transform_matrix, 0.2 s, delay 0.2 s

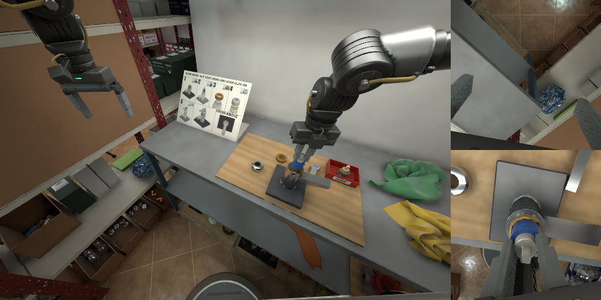R 459 -263 184, 0 -1 -100, -14 -99 1, 22. L 542 327 309, 0 0 -100, 0 100 0, 110. Base. Camera 132 -3 541, 72 -3 -70, -4 -100 0
right matrix: 0.991 -0.137 -0.002 0.459 -0.137 -0.991 -0.006 -0.263 -0.001 0.006 -1.000 0.184; gripper: 0.022
left matrix: -1.000 0.000 0.000 0.542 0.000 1.000 -0.001 0.327 0.000 -0.001 -1.000 0.309; gripper: 0.110
base: 0.000 0.000 0.000

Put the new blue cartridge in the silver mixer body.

right matrix: 0.991 -0.137 -0.002 0.460 -0.137 -0.990 -0.006 -0.263 -0.001 0.006 -1.000 0.174; gripper: 0.011
